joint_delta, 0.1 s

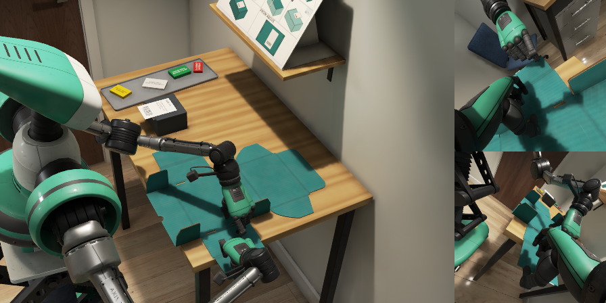R joints 12 62 -10 104 109 -77 -76, 400 -263 27, 0 20 -98, 3 98 20, 31, tips 16 15 108, 16 79 108, 6 44 74, -10 40 66, -21 39 59. L joints 57 2 -55 78 58 -77 -32, 473 -137 24, 0 7 -100, -4 100 7, 31, tips 16 -15 108, 16 -79 108, 6 -44 74, -10 -40 66, -22 -39 60. Torso joints 225. Base. Camera -45 -1075 1255, 35 66 -66, 89 -45 2

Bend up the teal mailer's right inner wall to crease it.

R498497498496497501495499t500500500i501500500m500500500r500500499l500500500 L497500498497498505497501t500500500m500500500l500500500 B500500500
